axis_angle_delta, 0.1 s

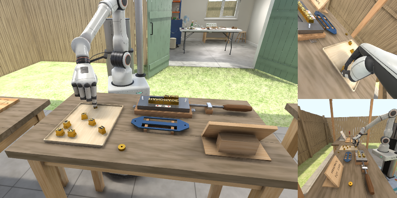R 476 -163 885, 6 1 -100, 99 9 6, 5, tips 22 46 177, 22 83 178, 9 61 102, -14 57 90, -30 56 81. Base. Camera 1246 -40 1294, -86 17 -47, 20 98 -1

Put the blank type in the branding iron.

position: 0.0 0.0 0.3; rotation: -0.79 -0.61 -0.01 0.5; gripper: 0.0; thumb: 0.1 1.2 -0.4; index: 0.2 -1.1 -0.3; middle: 0.0 0.0 -0.5; ring: 0.0 0.0 -0.4; little: 0.1 0.1 -0.3
base: 0.0 0.0 0.0
